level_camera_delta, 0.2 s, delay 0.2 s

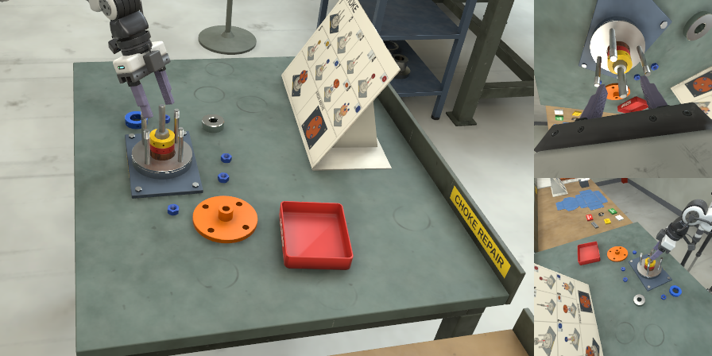R -158 747 1148, 36 91 -23, 53 0 85, 59. Base. Camera 896, 6 62 78, 100 -10 0

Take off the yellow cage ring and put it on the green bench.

R502513496500500500500 B500500500
